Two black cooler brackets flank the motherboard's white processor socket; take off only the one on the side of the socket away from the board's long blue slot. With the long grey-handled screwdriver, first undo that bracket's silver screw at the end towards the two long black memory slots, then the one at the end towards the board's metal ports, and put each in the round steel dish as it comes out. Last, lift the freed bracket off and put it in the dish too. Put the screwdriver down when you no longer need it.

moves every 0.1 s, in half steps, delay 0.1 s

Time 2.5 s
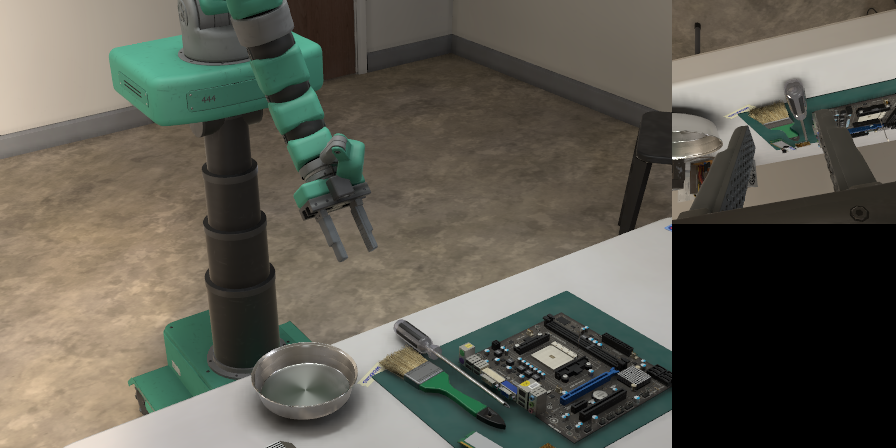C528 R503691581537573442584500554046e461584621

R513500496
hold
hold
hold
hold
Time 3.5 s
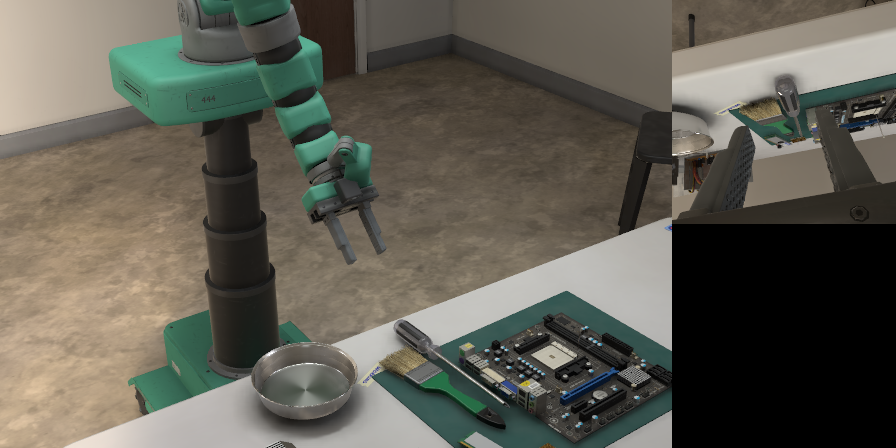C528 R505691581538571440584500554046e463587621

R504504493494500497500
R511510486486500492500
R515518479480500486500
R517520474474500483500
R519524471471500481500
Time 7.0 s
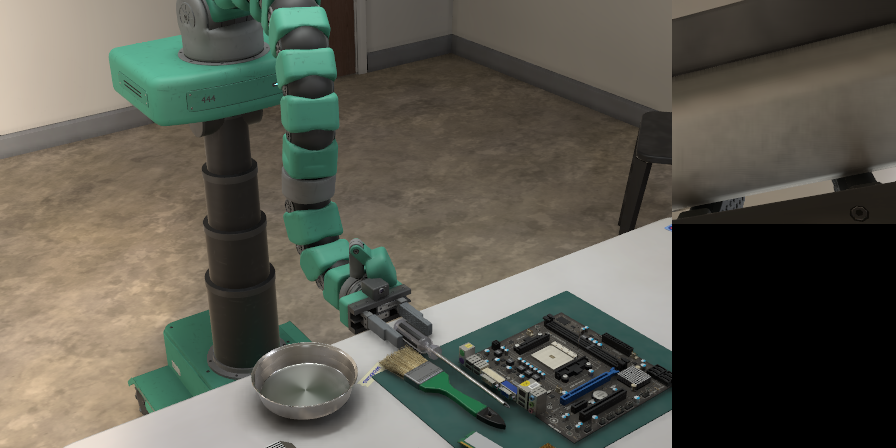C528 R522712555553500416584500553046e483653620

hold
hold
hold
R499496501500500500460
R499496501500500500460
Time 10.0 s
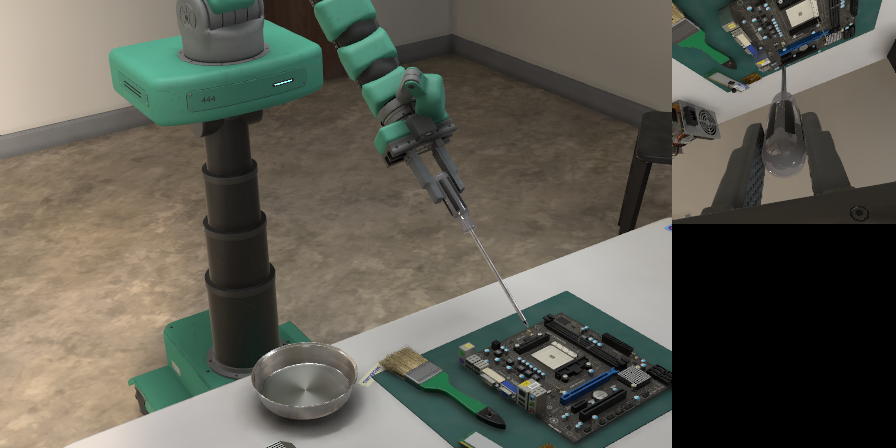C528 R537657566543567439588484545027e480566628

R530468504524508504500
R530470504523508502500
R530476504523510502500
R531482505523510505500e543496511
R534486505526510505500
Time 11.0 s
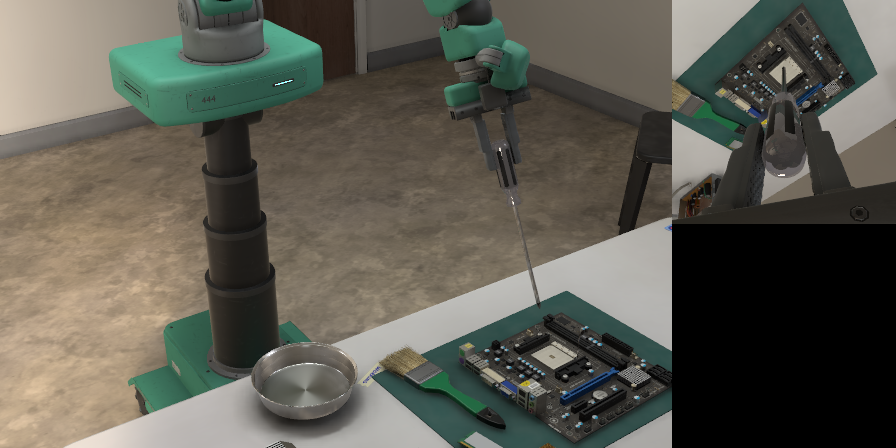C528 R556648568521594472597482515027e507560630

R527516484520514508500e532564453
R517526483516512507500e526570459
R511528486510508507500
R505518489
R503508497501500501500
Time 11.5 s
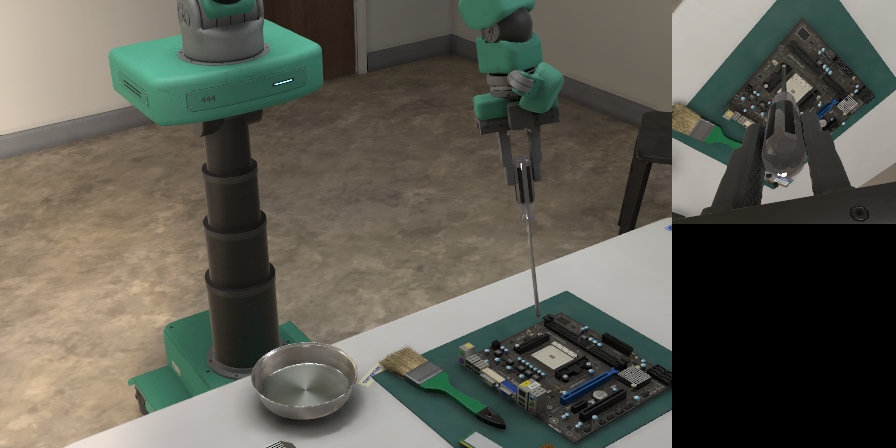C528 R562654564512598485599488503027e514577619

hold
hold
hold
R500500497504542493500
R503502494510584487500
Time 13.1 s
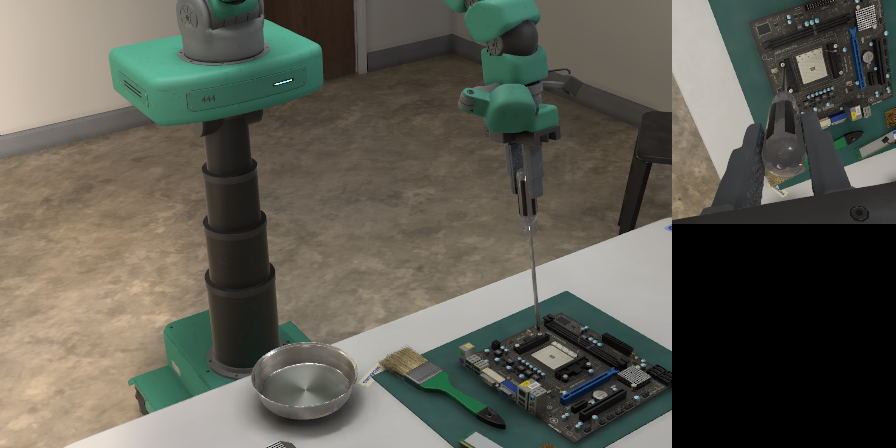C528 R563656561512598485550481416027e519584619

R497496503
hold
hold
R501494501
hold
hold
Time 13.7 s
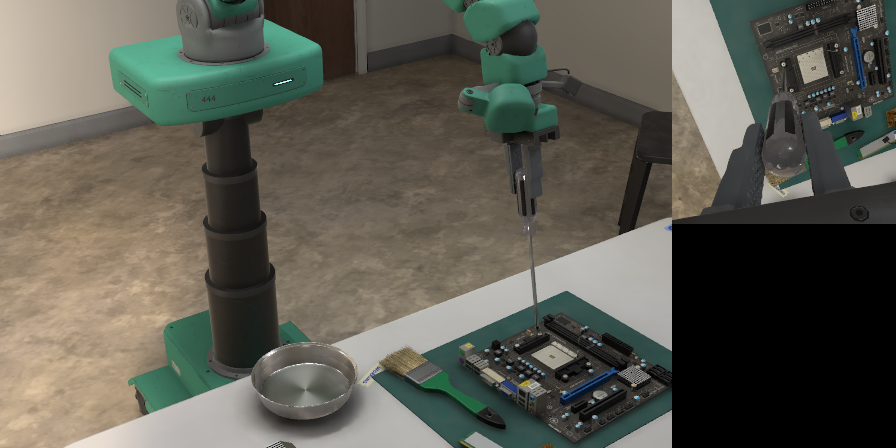C528 R563656561512598485550481416027e519583619

R504496504
R506500506
R503504503
R497504500
R499504499
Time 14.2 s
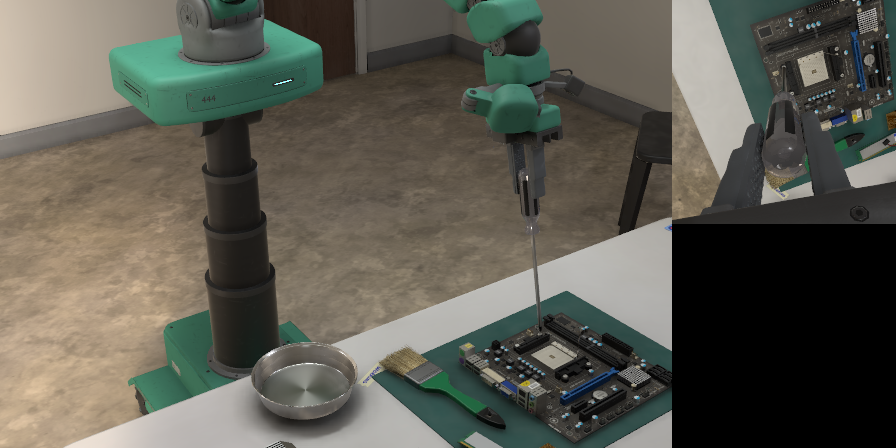C528 R564657562512598485551481416027e519584619

R499504499
R499506499
R499496501
hold
hold
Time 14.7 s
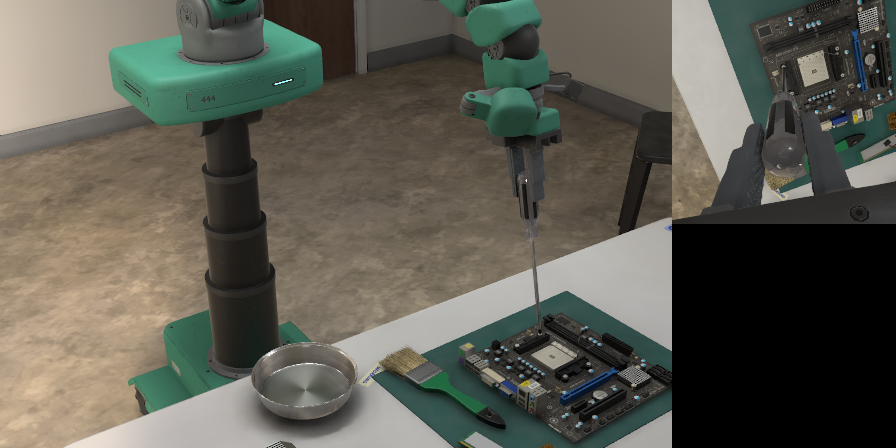C528 R564658561512598485550481416027e519585619

hold
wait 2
R499502501
R500506503500498500500
R501506501499486501500
R501506501496474504500
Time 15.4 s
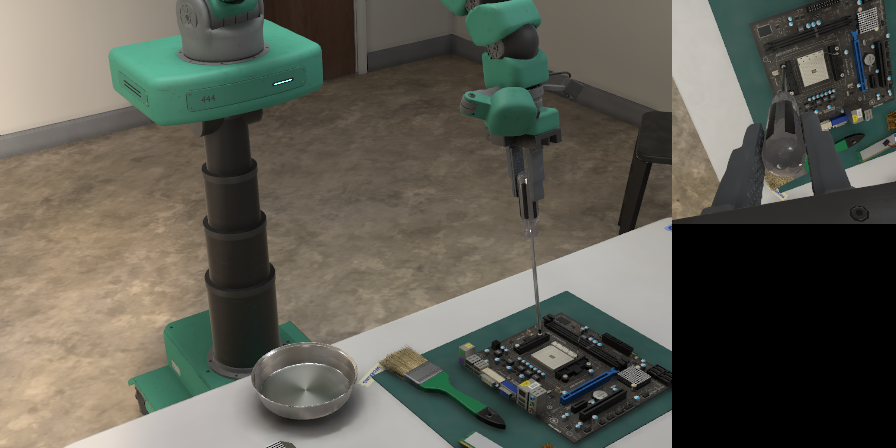C528 R563658562512598485552481417027e519585619

R500506500497464506500
R499506499496456507500
R500506500494446509500
R500506500493440510500
R499506499492430511500
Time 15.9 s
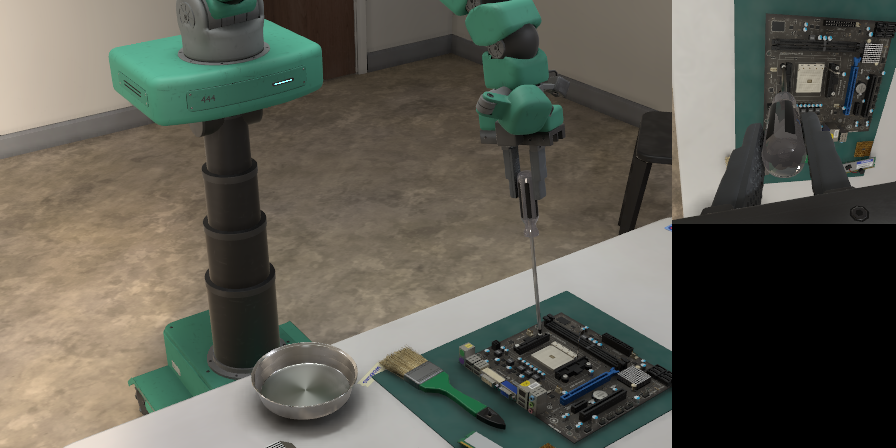C528 R563658562512598485581482444027e518584618

R499506499490418513500
R499506499489406514500
R499506499488398516500
R499506499488394516500
R497504497488394516500
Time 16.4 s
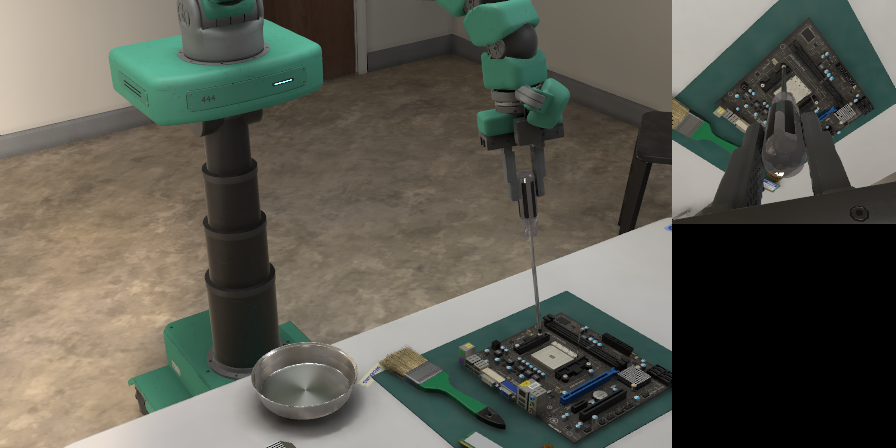C528 R563658562511598485597492523027e515585616

R499504499486394514500
R499502499486392514500
R500500497486392514500
R500500497488392516500
R500500497488392516500
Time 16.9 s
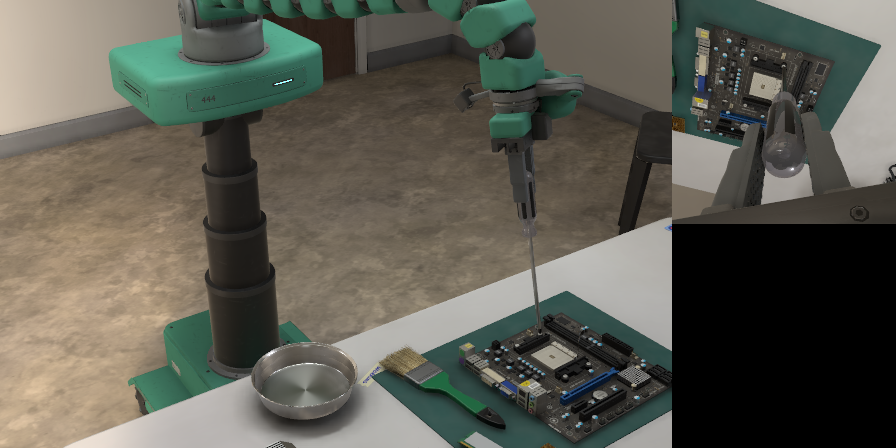C528 R562658561512598485534510593027e512592614

R501500499486394514500
R501500499486394514500
R503500497486392517500
R504500499486392517500
R504500499486394514500
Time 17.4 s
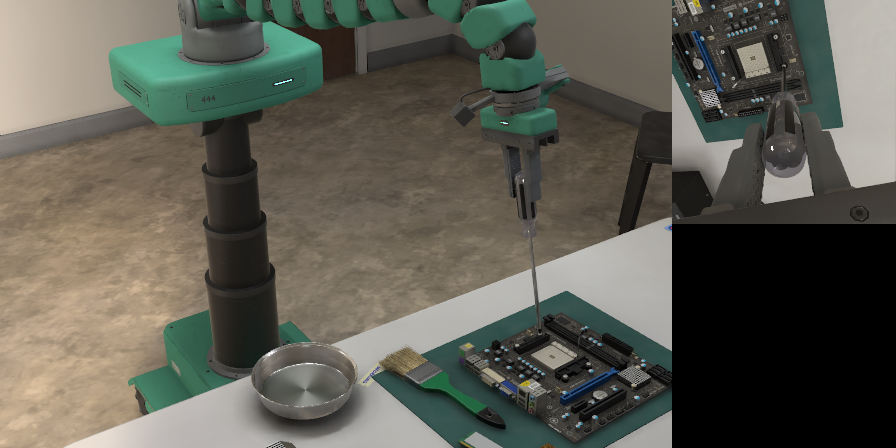C528 R562658561511598485439519577027e512595613

R503500500486394514500
R504500499488394516500
R506500500488394516500
R504500501488400513500
R503494503492436509500
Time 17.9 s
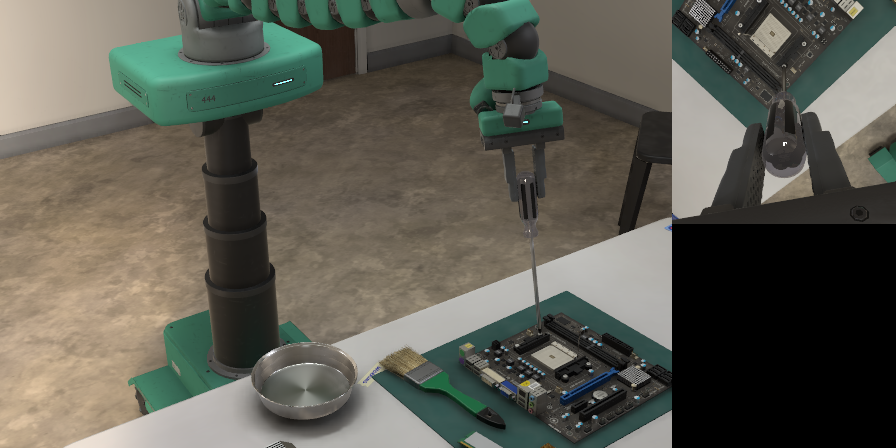C528 R563658561511598485401510490027e514595614

R500488503499484501500
R500488503506542491500e496500496
R496488501510588484500e492500500
R496494501514608483500e494496500
R497496503515610481500
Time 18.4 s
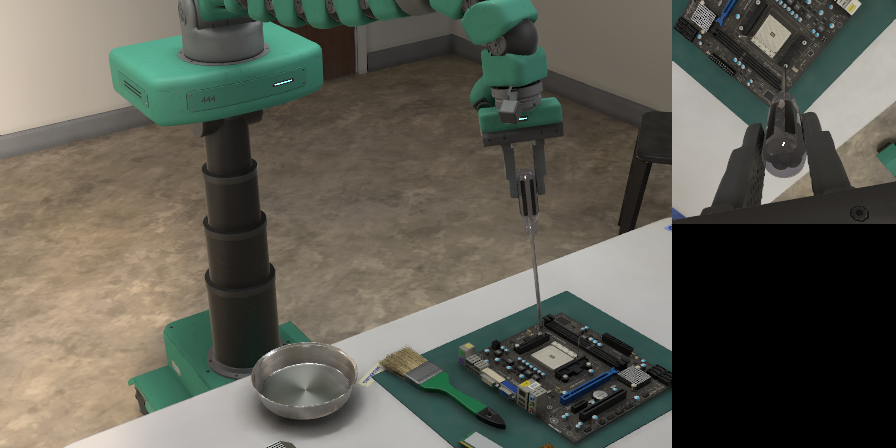C528 R563656561512598485402514515027e513594614

R496496501515612481500
R497496503515616481500e500460506
R497496503515618481500
R499496504512618481500
R497496506514616483500
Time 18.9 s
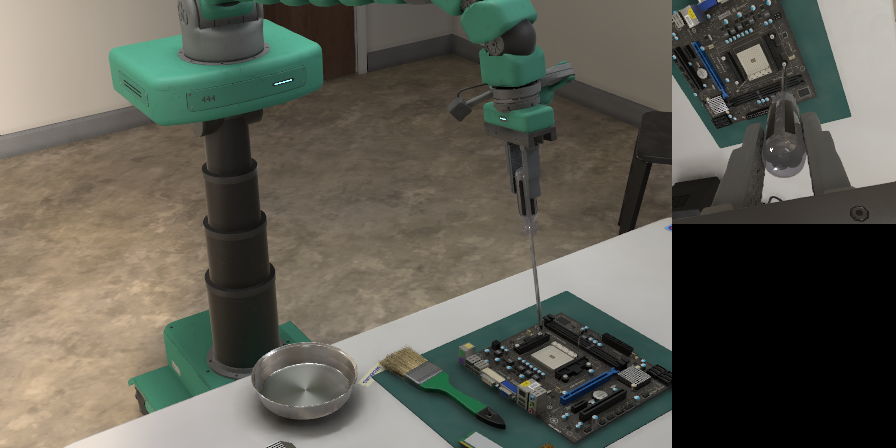C528 R562656561512598486470517594027e513588614

R499494504512616481500
R499496504514618483500
R501494504512618481500
R501496501512618481500
R500496503514618483500
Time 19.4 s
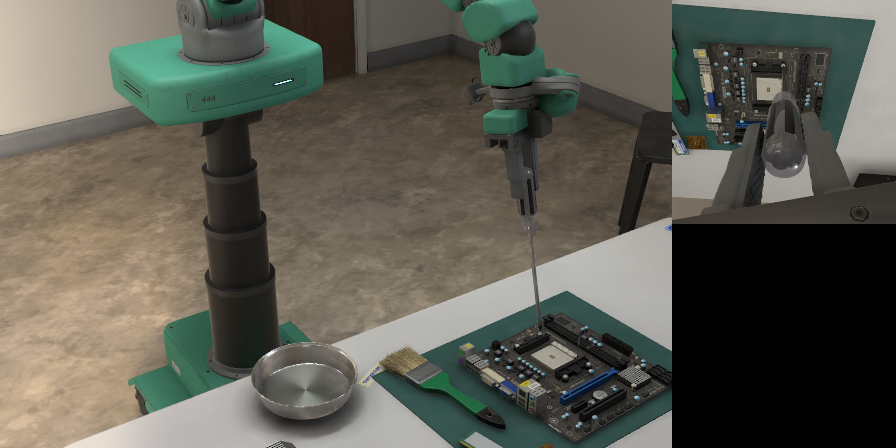C528 R562656562512598485571502570027e517582618

R500498503514618483500
R501496501514618483500
R501494501512618481500
R503496500514618483500
R501496501514616483500
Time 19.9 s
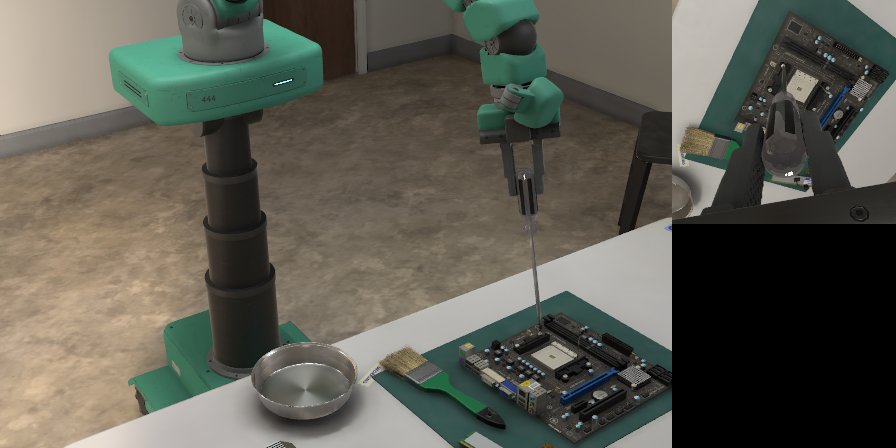C528 R563656562513598485593483468027e521585621

R501496499514612483500
R499496501512604484500
R501496501511592486500
R500498500510572490500
R499496499507552493500
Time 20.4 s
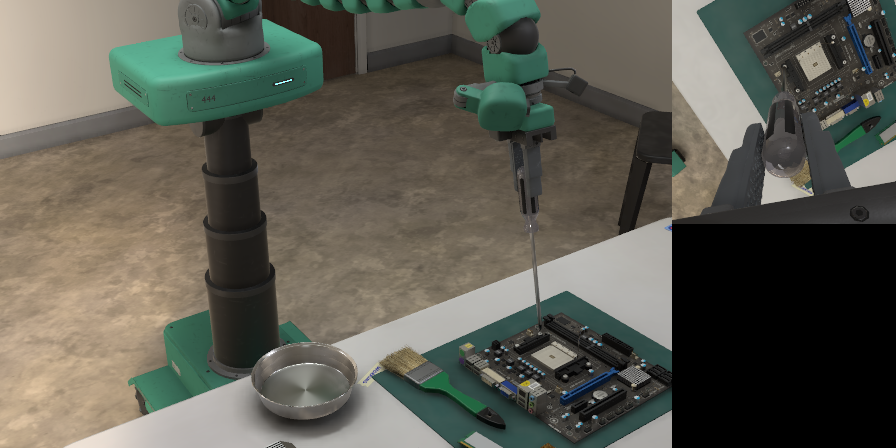C528 R564656562512598485525482405027e523593623

R500496500504532496500
hold
hold
hold
hold
R500498500
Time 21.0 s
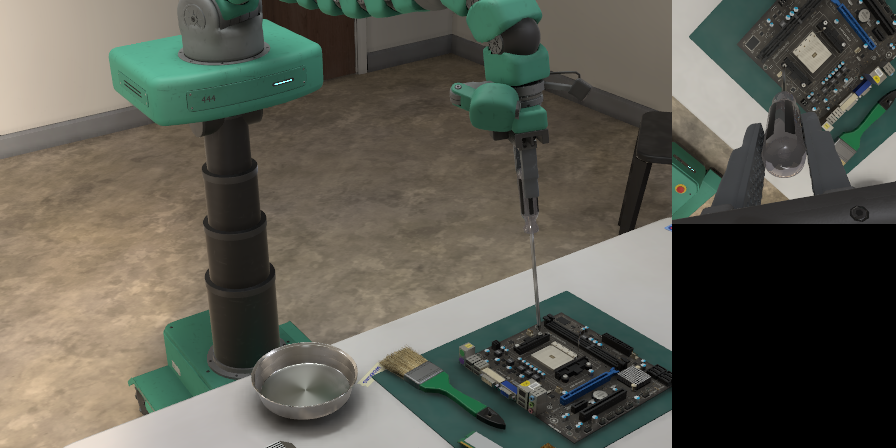C528 R564656562512598485506485401027e523594622

R500500500
R500502500
R501500501
R501500501
hold
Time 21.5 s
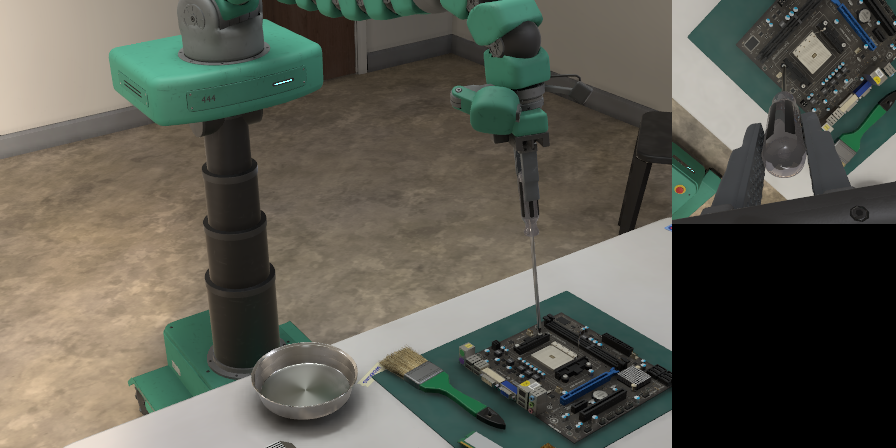C528 R564657561512598485506485401027e523595621

R499498501
hold
hold
R500498503497486503500e500476503
R500500503496466504500e493458499
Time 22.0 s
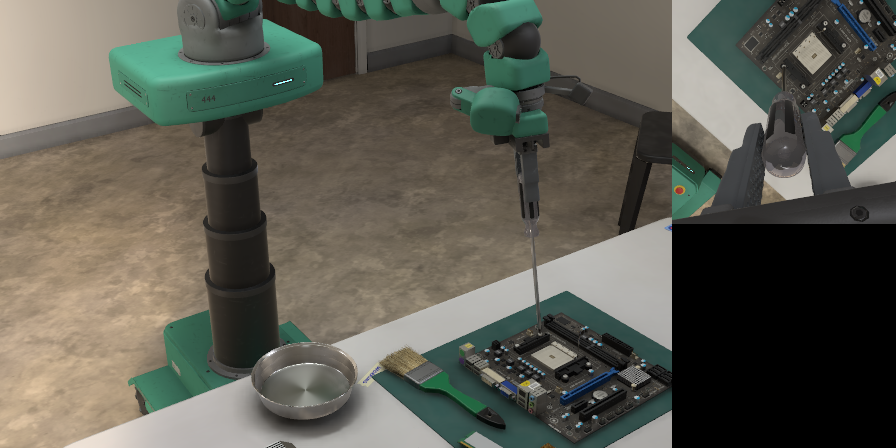C528 R564658561512598485507484401027e523595621

R499500501492434509500
R499500501489406514500
R499500501486394517500
R496500501486392517500
R496500501488390516500
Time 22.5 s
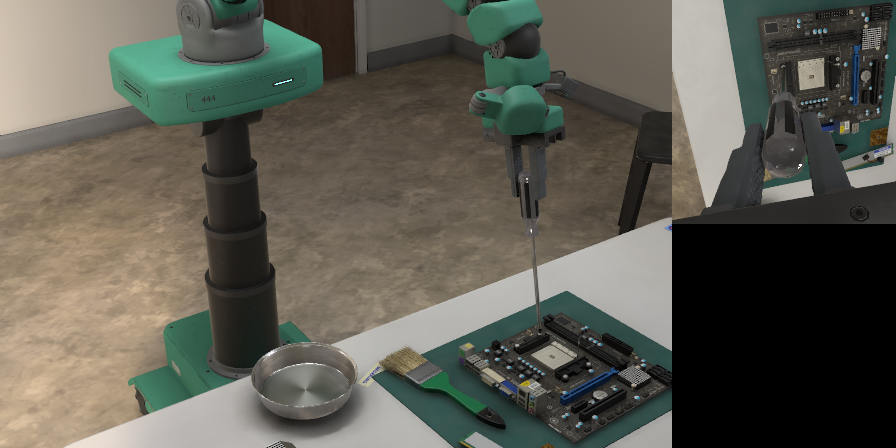C528 R564658562512598485573481435027e521586620

R497500500486390517500
R499500499488392519500
R497498500488400516500
R497494500492436509500
R499488501499484501500
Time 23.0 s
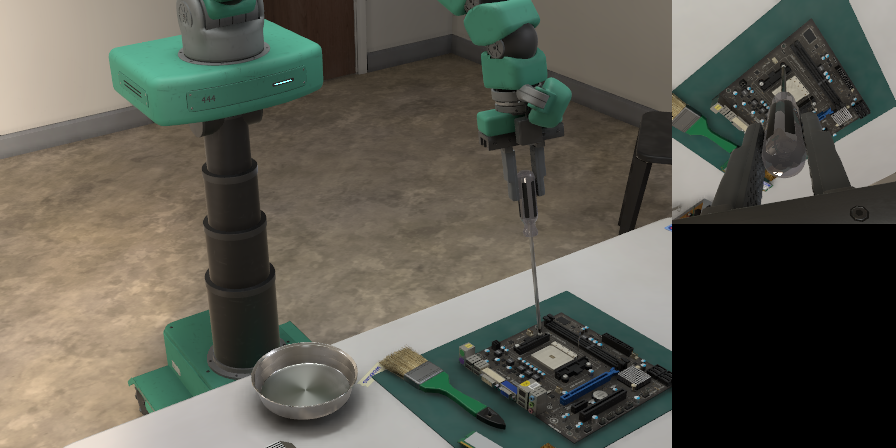C528 R563658562512598485597492525027e517583617

R500486503507544493500
R501488501511592486500
R500490500512614484500
R500494500514616483500
R501496501514616483500
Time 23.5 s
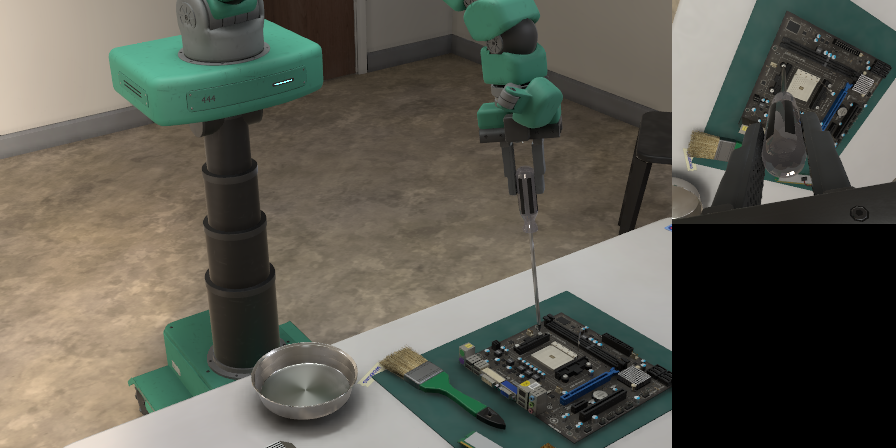C528 R563656562512598486591483463027e518583618

R500496500512614484500e513514510
R500496500511602486500
R500496500510588487500
R500496500507568490500
R500496500504548493500
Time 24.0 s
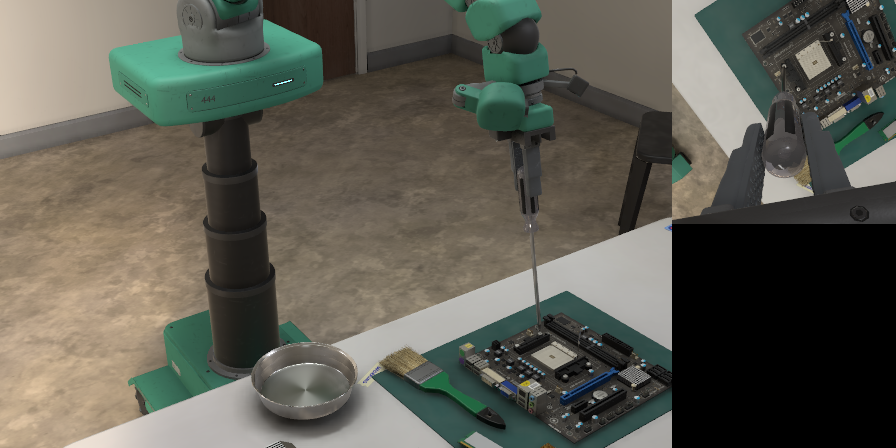C528 R564656562512598485521483404027e521586621

R499498501504524496500
hold
hold
hold
hold
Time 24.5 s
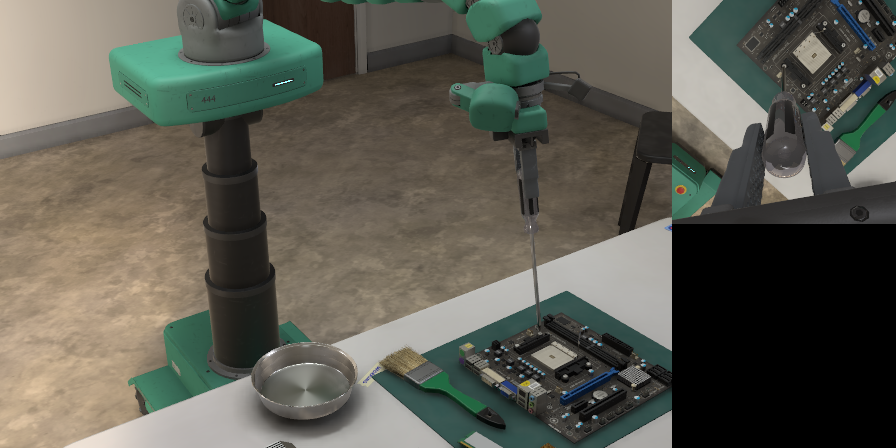C528 R564656562512598485506485401027e522589621

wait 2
R500498500
R500500500
R500500500
R500500500
R500500500
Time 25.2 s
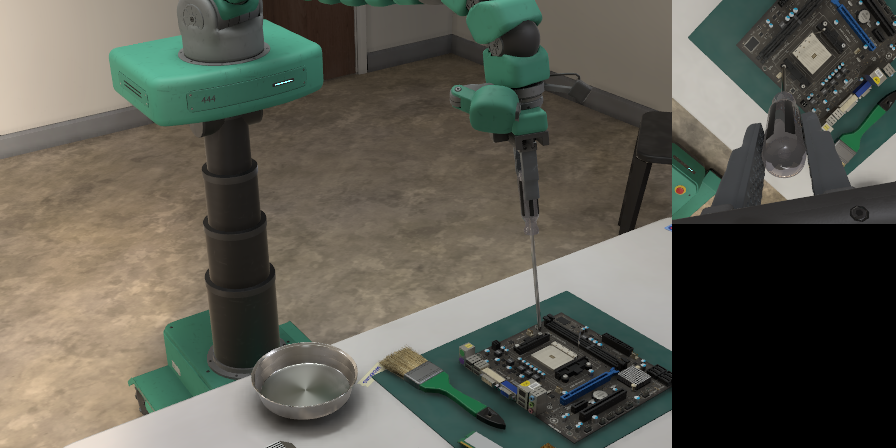C528 R564657561512598485506485401027e522590621

hold
R499496501
hold
hold
R500498503497486503500
R500502503494466506500
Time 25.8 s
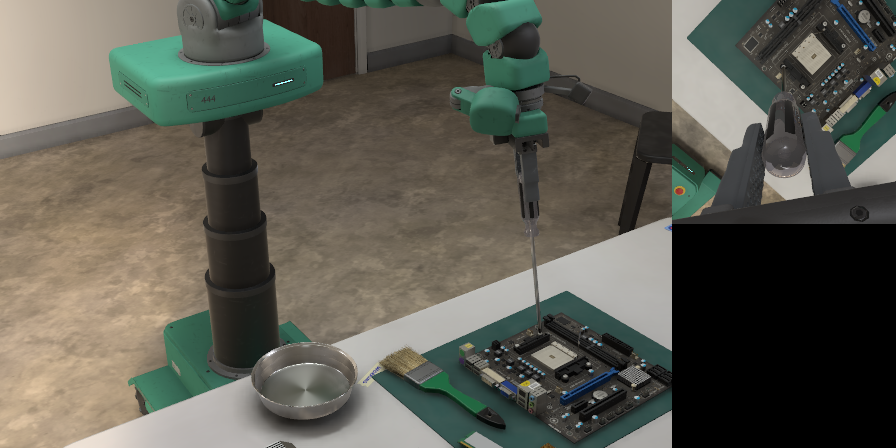C528 R564657561512598485506485401027e522590621

R500502503492432511500
R499502501489402514500
R497502503486388517500
R497502503486384517500
R497502503486384517500
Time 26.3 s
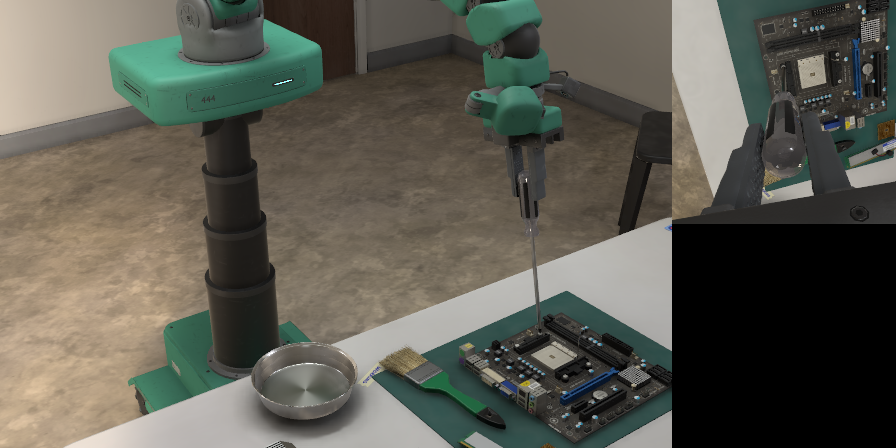C528 R564658562512598485568481429027e520585619

R497500500486386517500
R497500500486386517500
R497500500486386517500
R497500500486384517500
R499500499485384519500
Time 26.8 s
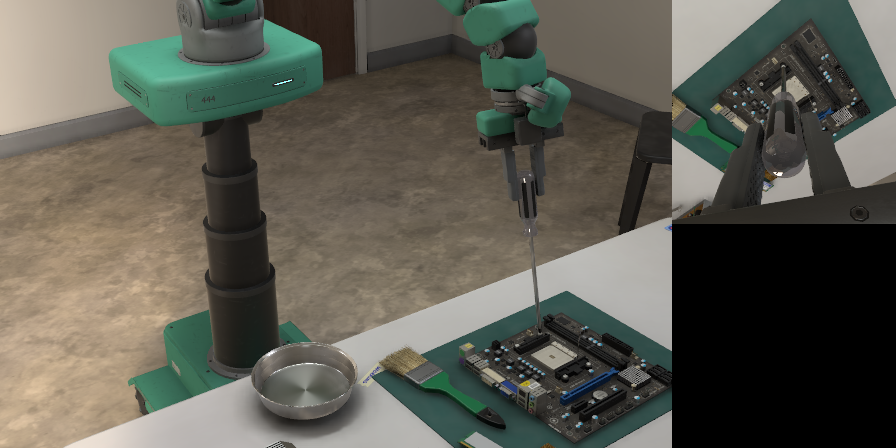C528 R563658562512598485596493529027e516584617

R499500499485386516500
R499500499485386516500
R500500497486384517500
R500500497486384517500
R500500497485386516500
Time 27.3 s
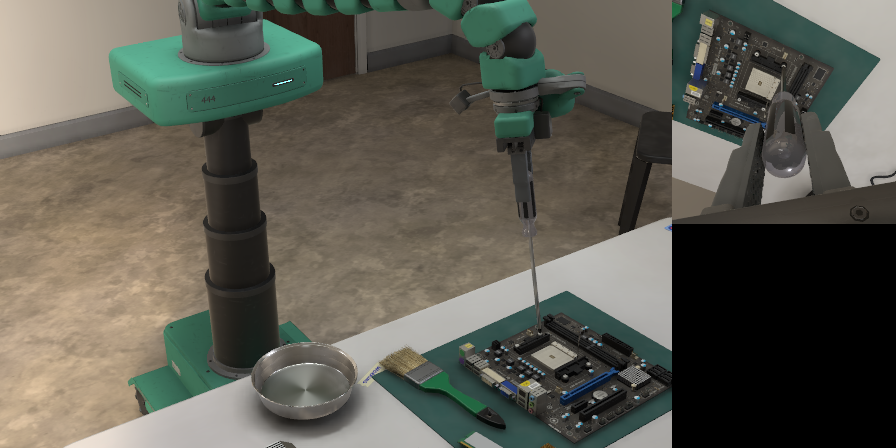C528 R562658562511598485520512597027e512592614

R500498497485386516500
R503498497486386517500
R504498499485384519500
R506498500483384517500
R503498500485386516500
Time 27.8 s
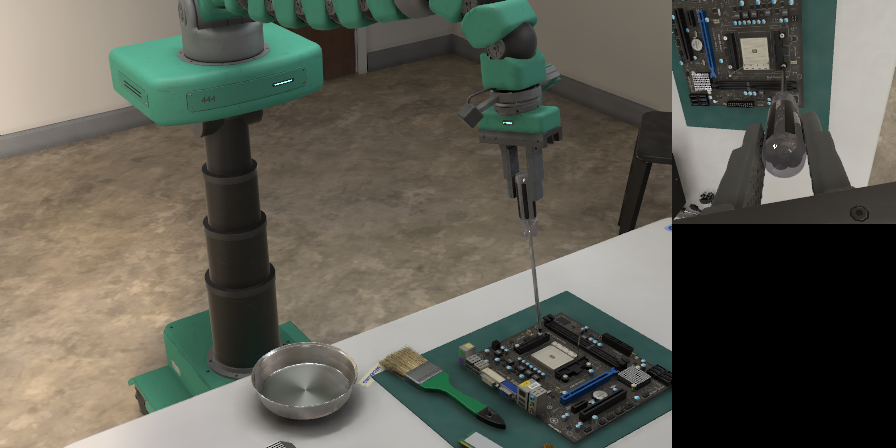C528 R562658561511598485423518561027e513595613

R504498499486386517500
R506498500485392516500
R503492503490432510500
R500488503497482500500
R499486501506542491500e496500496
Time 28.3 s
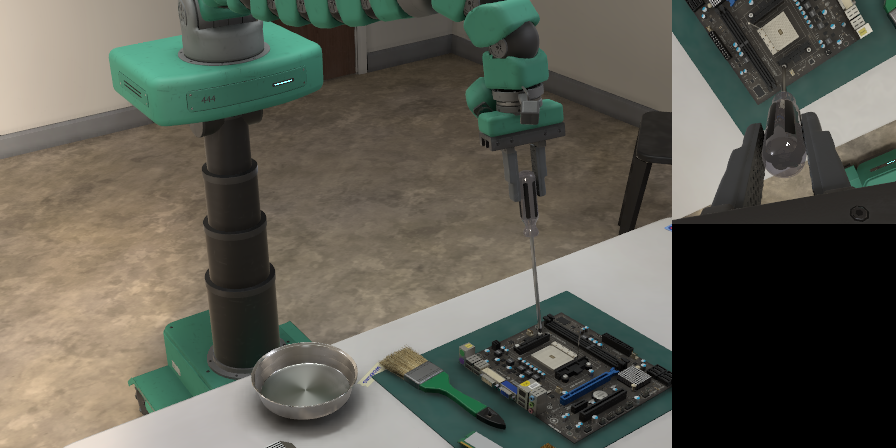C528 R563657561511598485404507473027e513594614

R496490501511588486500e499502496
R496494501514608483500e497494497
R494494503515612481500
R496496504515612481500
R497496503514612483500
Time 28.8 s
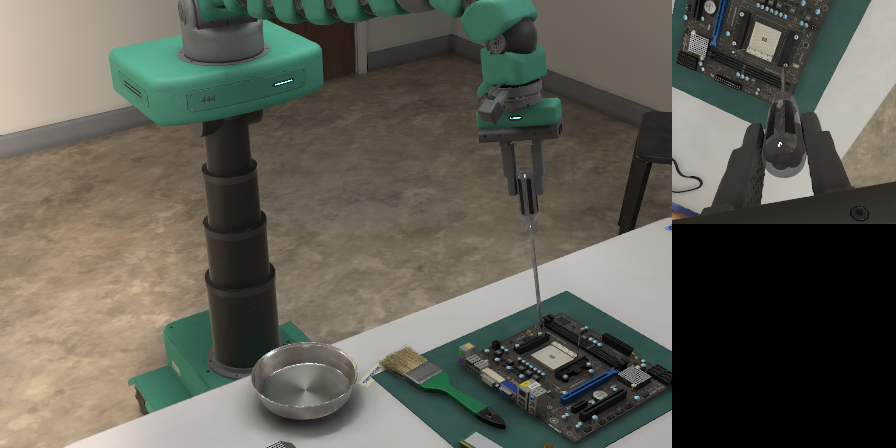C528 R562656561512598485412517544027e512592614

R500498503514612483500
R500494503514616480500
R497494503514618480500
R499496504514618483500
R500496506514616483500
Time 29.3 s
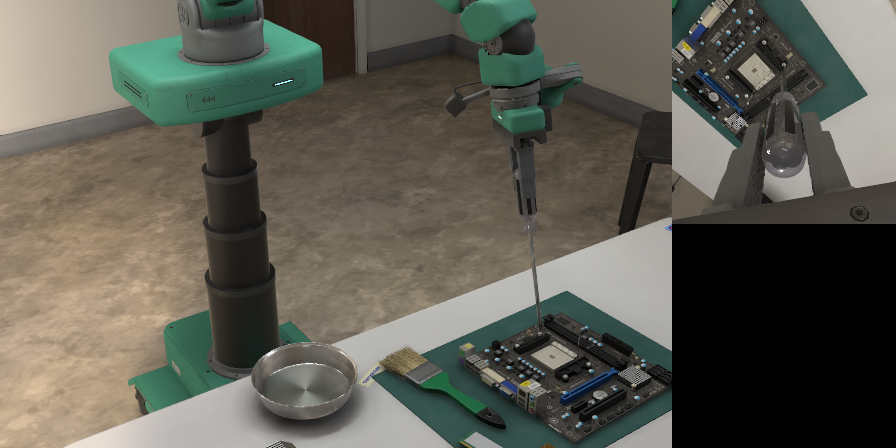C528 R562656561512598485500515599027e514584616

R501494504512618481500
R501492504512618481500
R501498504514618483500
R501498501514618483500
R501496501512618481500
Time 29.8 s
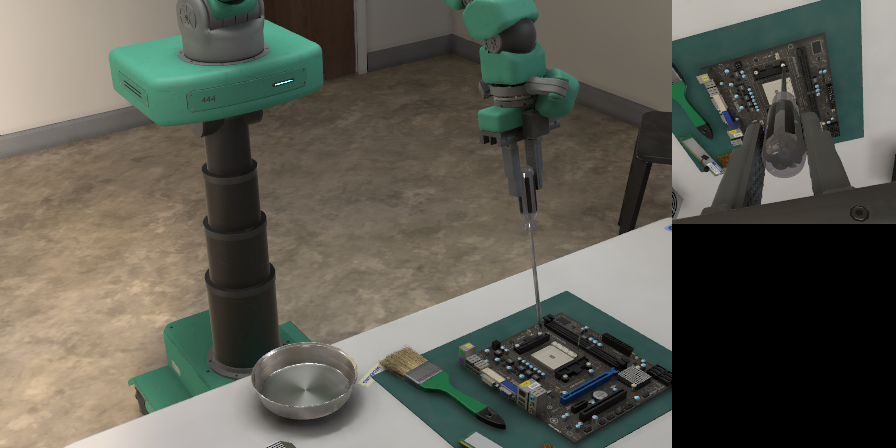C528 R563656562512598486589496545027e518582619

R501496501512616481500
R501494501514616483500
R501496501514616483500
R501496499514614483500
R499498501512604484500
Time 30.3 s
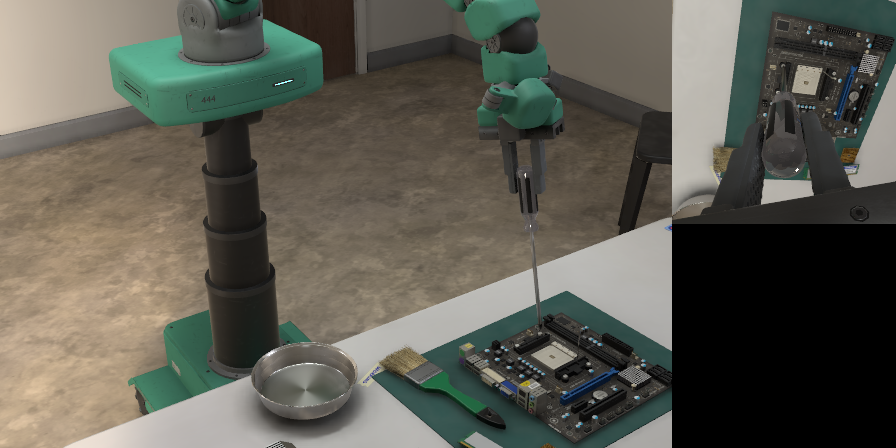C528 R563656562512598485579481441027e522588622

R501496499511592486500
R501496501508574489500
R499496499508556491500
R500496503506534494500
hold
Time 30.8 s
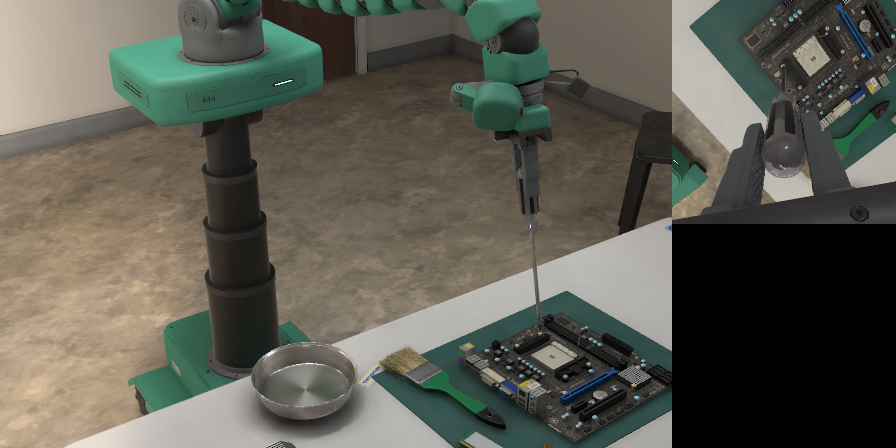C528 R564656562512598485512484402027e523594622

hold
R497496500500500500500
R499496501
hold
R499496501
R500498500
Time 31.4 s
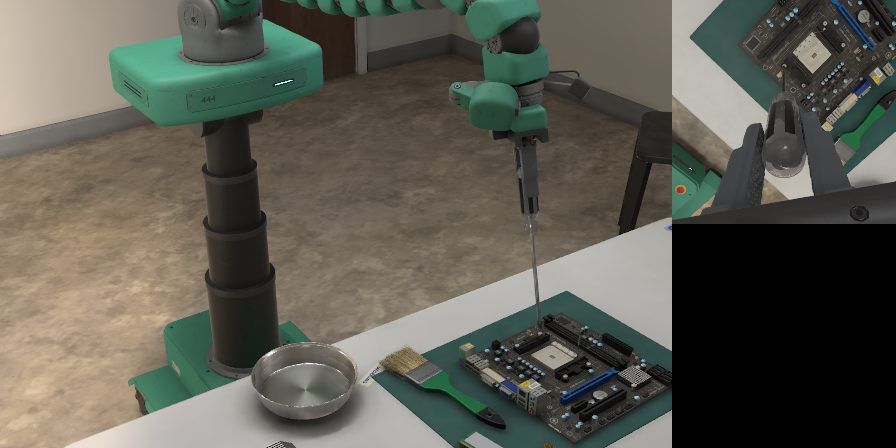C528 R563656562512598485506485401027e523594622

R500500500
R500502500
R499502501
R499502501
hold
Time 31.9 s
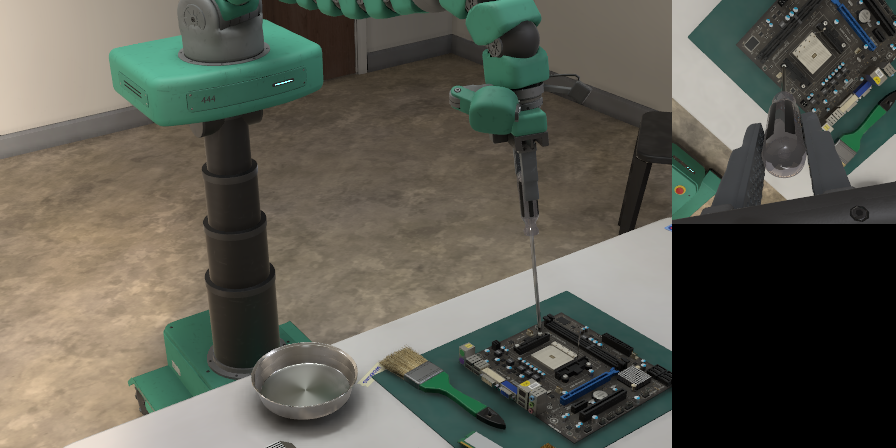C528 R564657561512598485506485401027e523595621

hold
R500496500500498500500
R500498500497486503500
R499500501496466504500
R500502503492432511500e501506501
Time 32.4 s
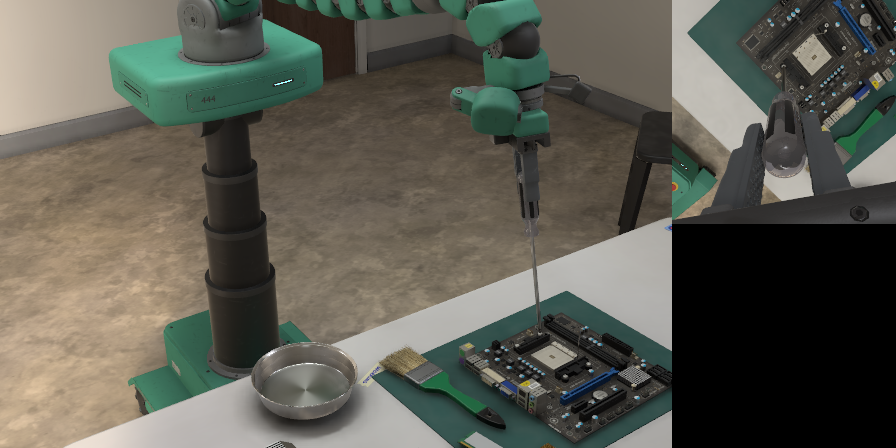C528 R564657561512598485514484402027e523595621

R500500503488402516500
R497500503486388517500
R496502501486386517500e500500503
R499500501485386519500
R499500501485384519500
